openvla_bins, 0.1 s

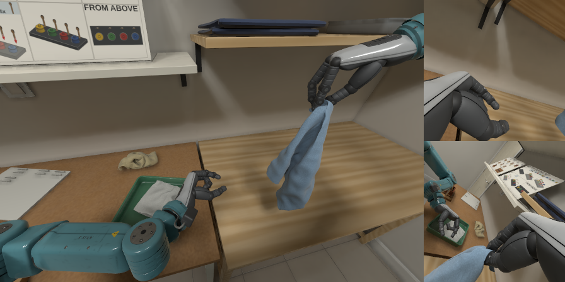R 231 -79 306, -25 72 65, -92 -38 6, 0, tips 15 41 124, 22 50 125, 2 47 124. L 21 122 412, 85 7 52, 37 62 -69, 13, tips 15 -27 124, 15 -67 126, 6 -44 75. Base. Head -12 38. Camera 551, 0 -79 -62

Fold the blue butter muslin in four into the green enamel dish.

128 128 128 128 130 130 0 128 128 128 128 128 128 128 128 128 128 128 128 128 128 128 34 128 128 128 128 128 128 128 128 128 128 128 128 128 128
